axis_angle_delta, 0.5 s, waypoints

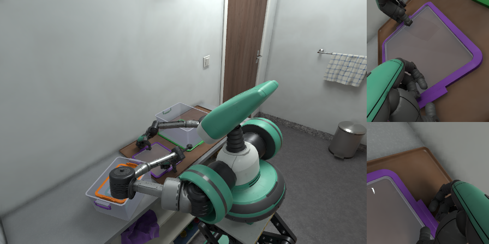R 726 17 1, -1 0 -100, 92 40 -1, 16, tips 17 24 106, 17 67 107, 7 43 74, -10 40 66, -21 39 60. L 455 26 1, -1 -1 -100, -100 2 1, 13, tips 17 -27 106, 18 -67 107, 6 -44 74, -10 -41 66, -21 -39 60. Base. Camera -222 545 866, 61 -58 -54, -72 -69 -6

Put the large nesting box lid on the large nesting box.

right position: 0.1 0.0 -0.3; rotation: 0.68 -0.65 -0.33 0.1; gripper: 0.0; thumb: 0.1 0.5 -0.1; index: 0.1 -0.9 -0.2; middle: 0.0 0.0 -0.3; ring: 0.0 0.0 -0.2; little: 0.0 0.0 -0.3
left position: 0.0 0.0 -0.2; rotation: 0.28 0.96 -0.07 0.4; gripper: 0.0; thumb: 0.0 -0.6 -0.2; index: 0.1 0.8 -0.2; middle: 0.0 0.0 -0.3; ring: 0.0 0.0 -0.3; little: 0.0 0.0 -0.2
base: 0.0 0.0 0.0
